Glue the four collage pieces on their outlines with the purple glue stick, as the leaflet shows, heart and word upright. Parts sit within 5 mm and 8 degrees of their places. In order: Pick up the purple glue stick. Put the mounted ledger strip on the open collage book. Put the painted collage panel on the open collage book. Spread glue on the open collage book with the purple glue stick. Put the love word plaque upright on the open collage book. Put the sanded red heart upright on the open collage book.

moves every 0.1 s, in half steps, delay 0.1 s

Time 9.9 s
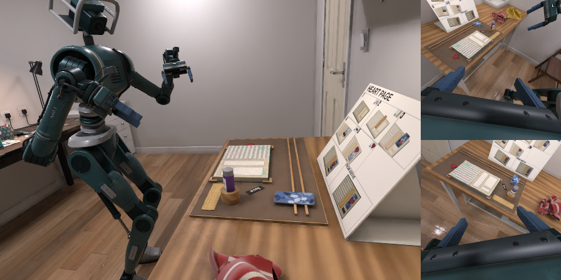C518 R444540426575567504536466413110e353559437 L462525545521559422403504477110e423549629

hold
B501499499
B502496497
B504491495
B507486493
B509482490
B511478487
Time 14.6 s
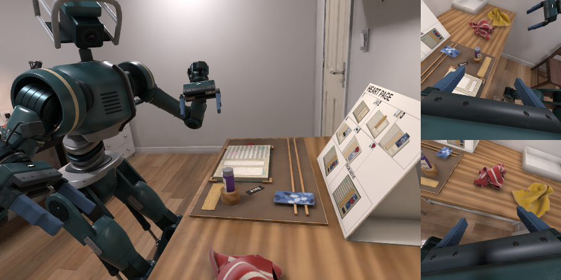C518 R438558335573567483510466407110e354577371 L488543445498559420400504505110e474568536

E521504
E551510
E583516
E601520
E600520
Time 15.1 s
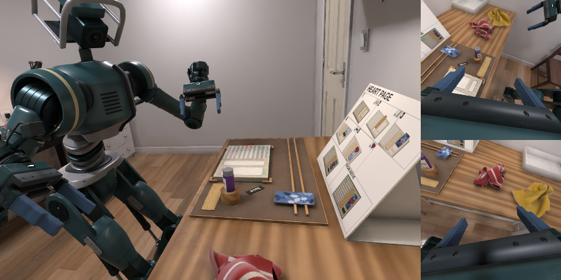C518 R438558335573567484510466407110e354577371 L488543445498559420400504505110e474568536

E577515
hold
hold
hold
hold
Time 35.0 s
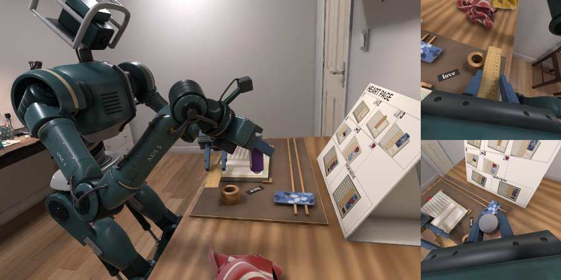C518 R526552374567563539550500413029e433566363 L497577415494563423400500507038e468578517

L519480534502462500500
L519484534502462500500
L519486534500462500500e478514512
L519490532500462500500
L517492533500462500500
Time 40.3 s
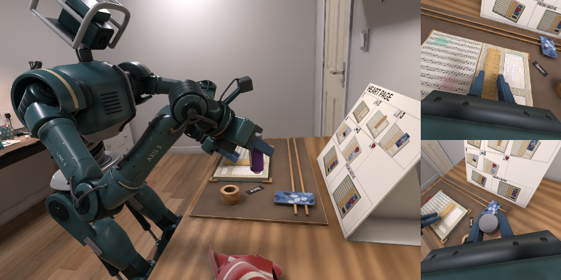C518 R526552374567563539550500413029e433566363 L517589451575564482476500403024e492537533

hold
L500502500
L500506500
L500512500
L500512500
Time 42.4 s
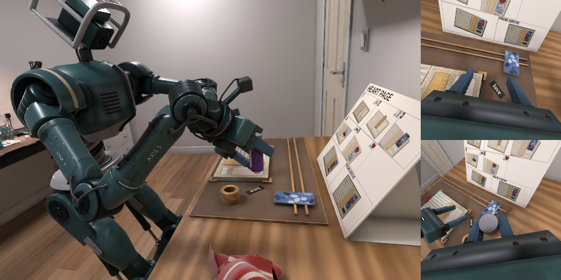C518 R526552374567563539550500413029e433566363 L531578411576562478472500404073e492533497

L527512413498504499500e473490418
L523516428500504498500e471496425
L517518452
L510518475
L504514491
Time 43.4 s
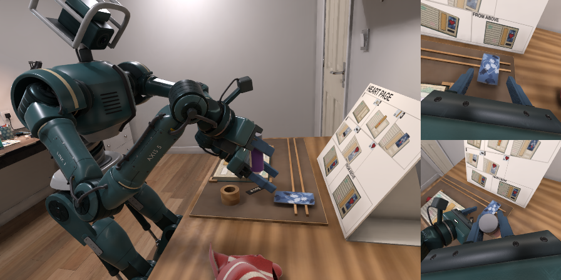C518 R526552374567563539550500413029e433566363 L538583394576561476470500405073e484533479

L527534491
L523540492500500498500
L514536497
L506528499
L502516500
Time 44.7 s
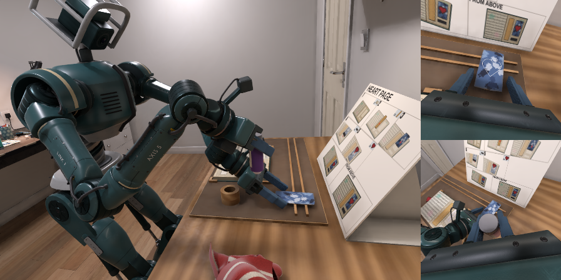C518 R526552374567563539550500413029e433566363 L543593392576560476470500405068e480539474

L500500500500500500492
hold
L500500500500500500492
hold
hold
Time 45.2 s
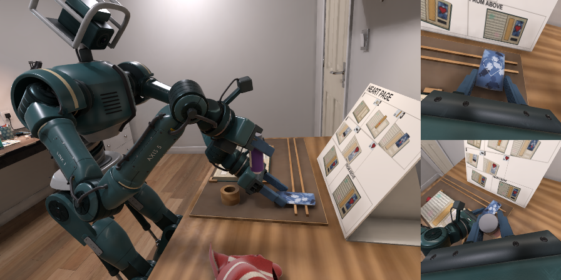C518 R526552374567563539550500413029e433566363 L543593392576560476470500405057e480539474

hold
L500500500500500500492
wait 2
L500490500
L499476502
L496464509
L490458519
L480458534500498500500
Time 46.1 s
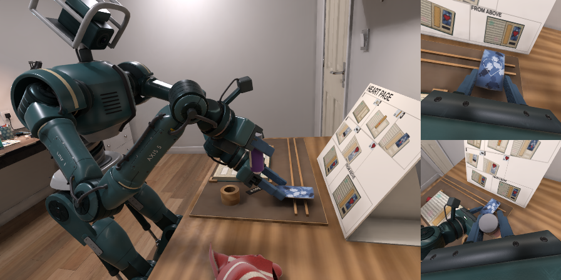C518 R526552373567563539550500413029e433566363 L542587394576560476470500405057e484535478

L470464551
L462474570500496500500
L457482581
L451492585500496500500
L452498587500496500500e519492576
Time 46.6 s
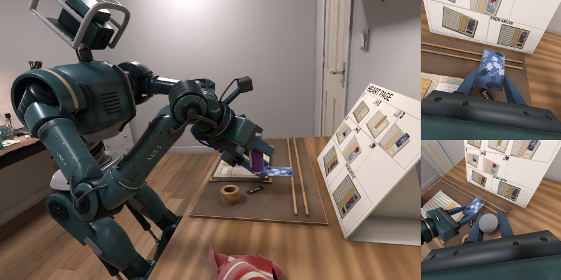C518 R526552374567563539550500413029e433566363 L531580412577560477472500404057e493531498

L451504585500496500500e514496571
L453508582502496500500e510496564
L459516572502496500500
L467518558500496500500
L478518536
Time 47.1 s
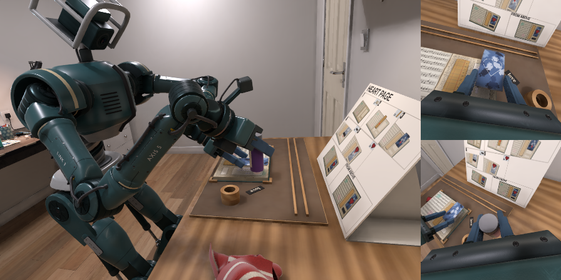C518 R526552374567563539550500413029e433566363 L519583432577560479475499403057e495531514

L488514519
L496510507
L499506502
hold
hold
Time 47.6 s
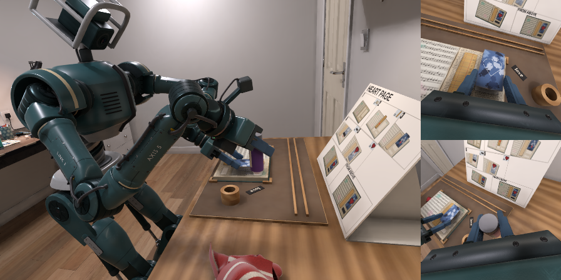C518 R526552374567563539550500413029e433566363 L518585435578560480475500403057e495533515

hold
L499506502
L497514505500498500500
L497520505
L497522503
L496522501
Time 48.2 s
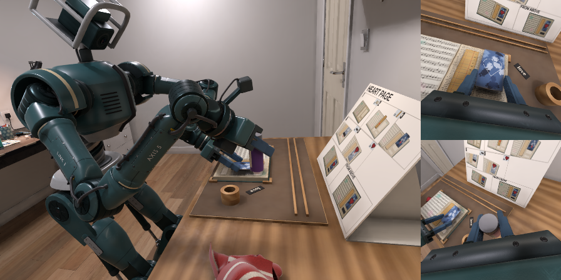C518 R526552374567563539550500413029e433566363 L517589436578560481476500403057e494535515

L498518500
L500510500e500496494
L500506500500500502510e502488493
L500506500500500502506e501494496
Le501496496
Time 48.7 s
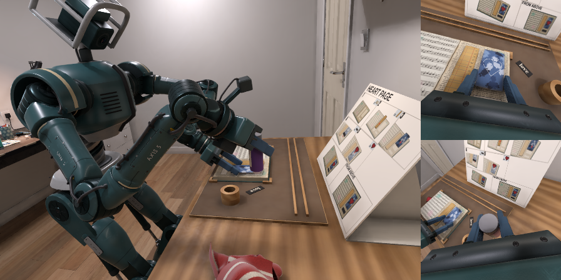C518 R526552373567563539550500413029e433566363 L517591436578560480476500403066e494535514

hold
hold
hold
L500498502
L500490502
L502486500
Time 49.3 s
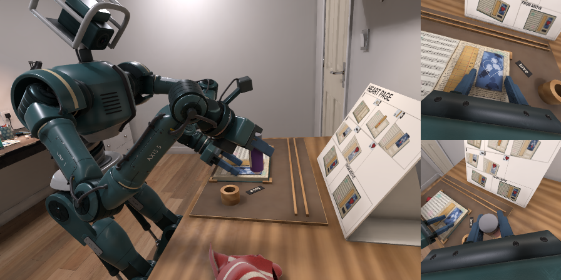C518 R526552374567563539550500413029e433566363 L517591436578560481476500403063e494533514

L502490500
L500496500
hold
hold
L500500500500500500492
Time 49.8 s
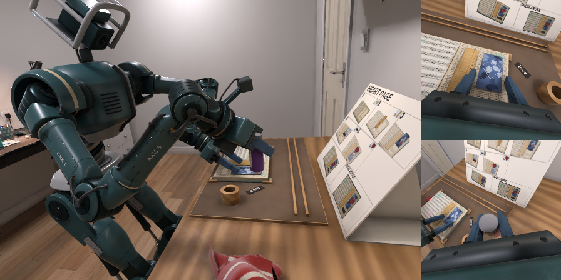C518 R526552374567563539550500413029e433566363 L517589436578560481476500403063e495533514

hold
L500500500500500500492
L500500500500500500492
L500500500500500500492
L500500500500500500492
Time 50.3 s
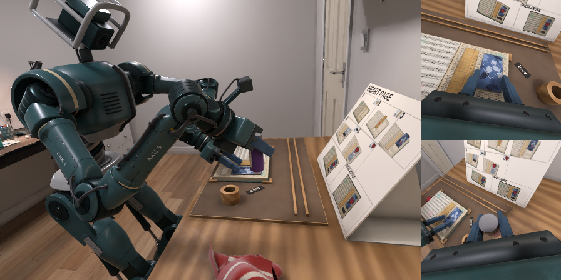C518 R526552374567563539550500413029e433566363 L517589436578560481476500403044e495533514

L500500500500500500494
hold
hold
L500506500
L500510500
L500512500
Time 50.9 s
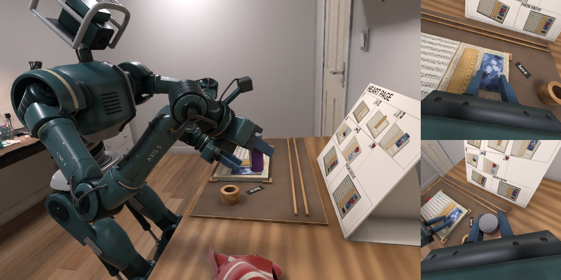C518 R526552374567563539550500413029e433566363 L517590436578560481476500403038e494533514

L500510500
L500508500
hold
hold
R498502515500498500500 L501496504
R492502535500494500500 L502484508
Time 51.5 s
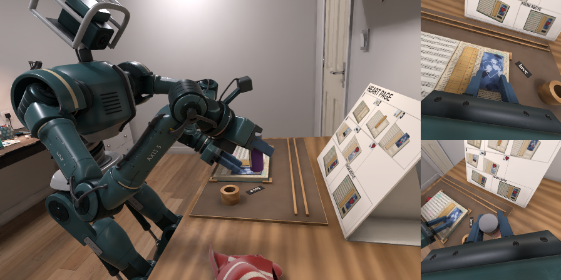C518 R526552374567563539550500413029e433566363 L517590436578560481476500403038e494534514

R486506559500490500500 L507464519500502502500
R482508575500488500500 L509452535500504502500
R480512590500486502500 L516450556500506502500
R478516599500484502500e496520526 L523452573500508502500e494452590
R478518601500484500500 L528456584501508504500
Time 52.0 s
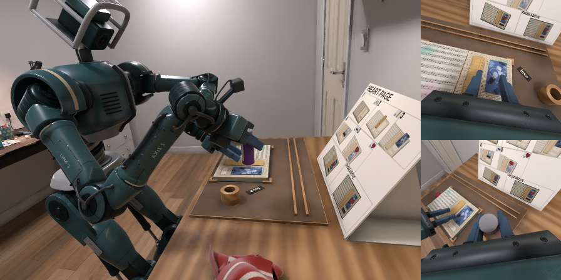C518 R522554393562564545559500419029e433571370 L520580445576561478473500404038e495525530

R476522599500484500500 L528462588503510503500
R478526599500484500500 L531468591503510503500
R477530597500484500500e497512521 L534472593501510504500e450468610
R477532597502484500500e491524537 L529476592501510504500e443470601
R477536595502484500500 L524480585503508503500e442478587
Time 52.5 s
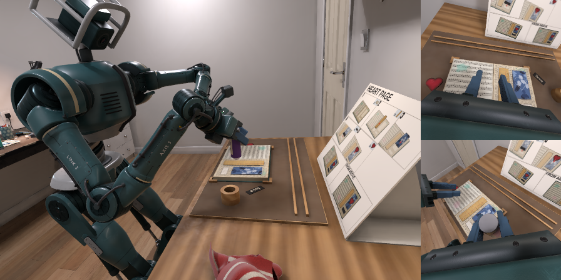C518 R516561419555564554570500429029e431577378 L528571469572564472464500407038e483516559

R479538594500486500500 L518486570502506501500e449490567
R479540588500486500500 L511492551500506502500e458494548
R481542579500488500500 L505496530
R484538566500490500500 L503496514
R490530544500492500500 L501500504
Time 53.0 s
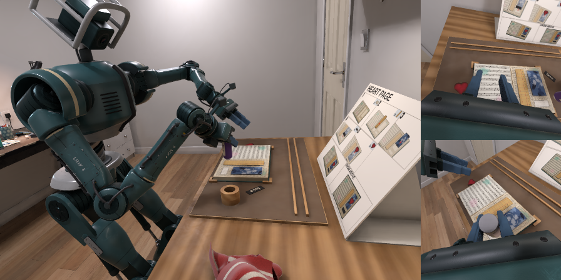C518 R510572443548564560578500438029e428583389 L531568484569566469459500409038e474514571

R494522524
R497512511500498500500
R499504504
hold
hold
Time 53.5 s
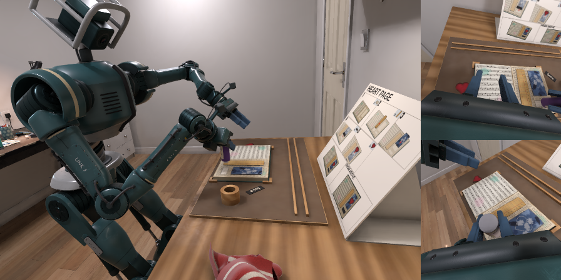C518 R509576448546564562580500441029e427584391 L531568484569566469460500409038e474514571

hold
R500512498
R498522499
R498526499
R500524500
R500516500
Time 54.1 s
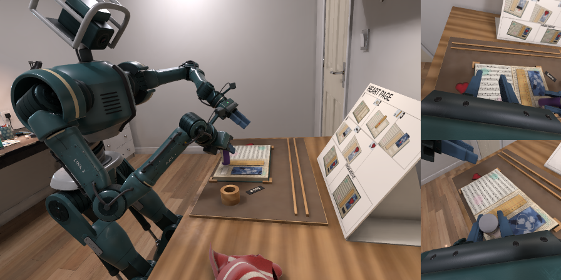C518 R509580448546564562580500441029e424585390 L531568484569566469460500409038e474514571

R500508498
R497506486
R494506475
R492506467
R492506467
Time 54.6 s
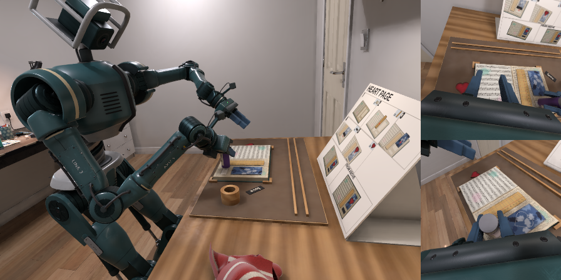C518 R508581445546563563580500441029e422586388 L531568484569566469460500409038e474514571

R492506467
R492506469
R489506480
R487506497
R493506514
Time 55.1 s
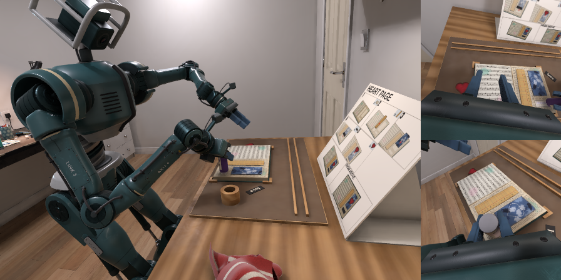C518 R506581438546563562580500441029e419586385 L531568484569566469460500409038e474514571

R501506527
R506506533
R508506533
R508506533
R508506533e510498514
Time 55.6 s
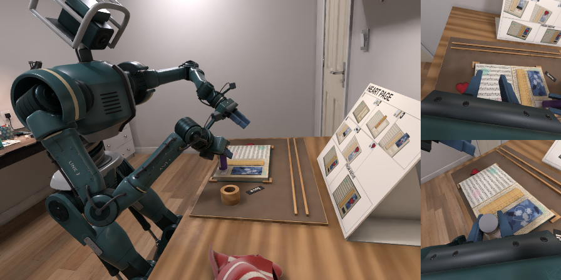C518 R506581445546564562580500441029e422586389 L531568484569566469460500409038e474514571

R505506521
hold
hold
R500496502
R504486501
R523480492
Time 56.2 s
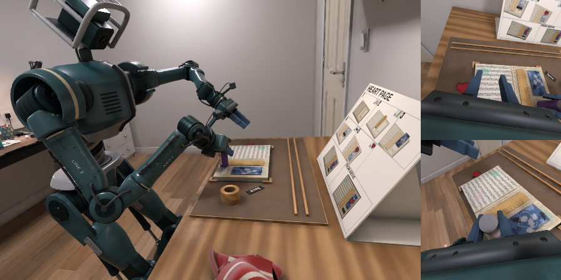C518 R507581448546564562580500441029e424586390 L531568484569566469460500409038e474514571

R541482481
R557492471
R566500467
R566502467
R559504473
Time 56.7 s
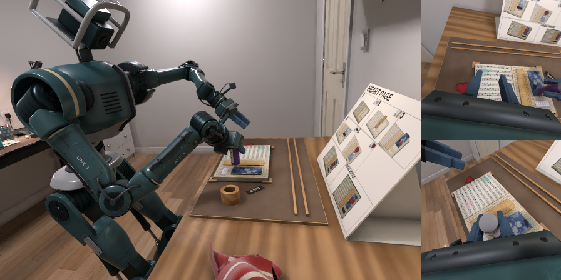C518 R521578442545564562581500441029e434579389 L531568484569566469460500409038e474514571

R539512482
R518516491
R505514497
R502508500
R505506511
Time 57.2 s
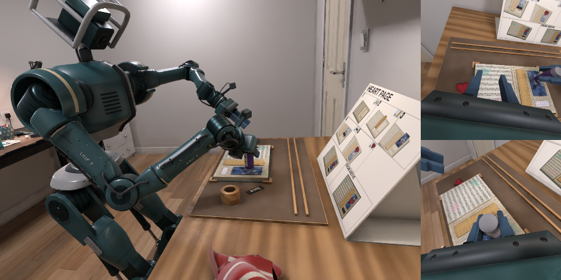C518 R528581439546563562580500441029e436578390 L531568484569566469460500409038e474514571

R507506521
R493506514
R475506500
R466506490
R468506488
